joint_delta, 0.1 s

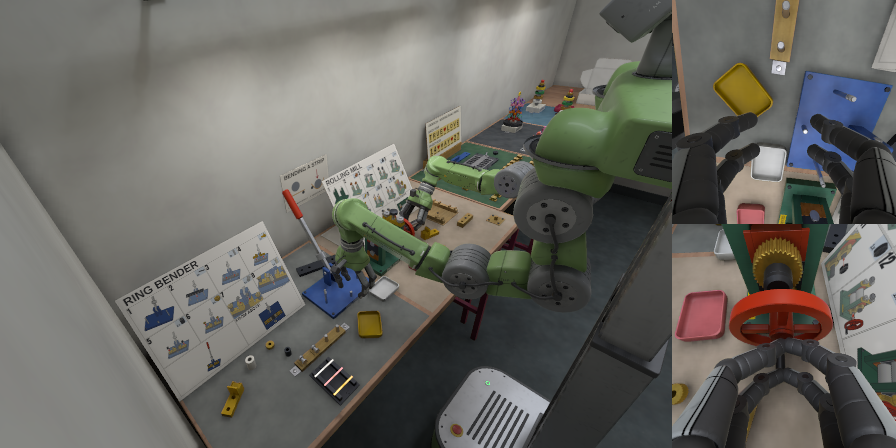R joints 8 8 61 16 77 -111 27, 573 -107 53, 1 67 -74, 100 -1 0, 0, tips 18 -3 145, 18 6 145, -18 4 146, -18 -5 145. L joints 15 -18 79 49 124 142 -63, 480 296 111, 0 1 -100, 99 13 0, 54, tips 19 34 147, 18 -35 146, -18 -34 146, -18 34 147. Torso joints 737. Base. Camera -23 800 841, 61 -55 -58, -70 -71 -7

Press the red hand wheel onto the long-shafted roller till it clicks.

R481493503505499513504500t501531477i500457465m500456461r500544463 L506501498500504498497501t500500500i500499500m500500500r500500500 B500500501
